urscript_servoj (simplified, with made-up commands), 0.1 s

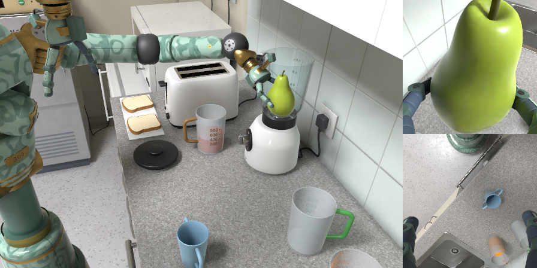R joints 133 19 -93 94 130 -98 -13, 303 7 479, 0 0 -100, 0 100 0, 83, tips 0 -50 96, 0 49 97. L joints 58 63 -42 71 -88 47 -115, 542 382 322, 81 -27 -52, -31 -95 2, 56, tips 0 35 97, 0 -32 97. Torso joints 570. Camera 722 -347 720, -39 73 -56, 88 47 0
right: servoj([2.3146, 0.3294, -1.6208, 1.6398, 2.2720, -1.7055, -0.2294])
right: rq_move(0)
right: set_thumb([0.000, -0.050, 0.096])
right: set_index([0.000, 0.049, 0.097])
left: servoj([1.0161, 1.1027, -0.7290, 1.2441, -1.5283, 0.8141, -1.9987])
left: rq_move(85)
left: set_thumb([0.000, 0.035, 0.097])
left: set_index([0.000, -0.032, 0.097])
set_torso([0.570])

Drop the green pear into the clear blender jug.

left: servoj([1.0987, 1.1536, -0.7061, 1.2159, -1.5419, 0.8857, -1.9659])
left: rq_move(130)
left: set_thumb([0.000, 0.010, 0.093])
left: set_index([0.000, 0.004, 0.086])
